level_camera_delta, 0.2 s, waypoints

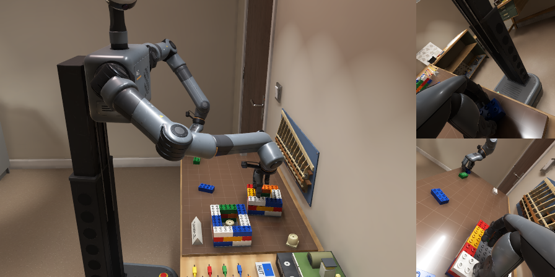R 204 719 1166, -4 100 -1, 7 1 100, 42, tips 17 17 124, 26 76 125, 6 76 125, -13 40 66. L -79 793 1682, 2 100 0, 43 -1 90, 28, tips 17 -24 123, 25 -69 124, 6 -68 125, -13 -41 59. Base. Camera 825, 1 40 92, 100 -2 0

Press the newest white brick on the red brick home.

R499509505500500496499t500500500i500500500m500500500r500500500 L501501500500500500485t501492499i500502500m500503499r500500500 B500500500
